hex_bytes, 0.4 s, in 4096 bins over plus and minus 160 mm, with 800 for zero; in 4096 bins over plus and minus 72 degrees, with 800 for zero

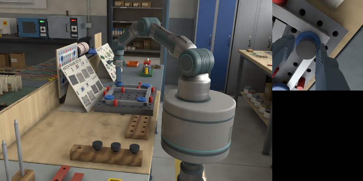R -115 500 1806, 0 100 -1, -13 1 99, 47. Base. Camera 598, 1 31 95, 100 -2 0

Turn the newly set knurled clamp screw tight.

8D77997FF7FF803251794800800800
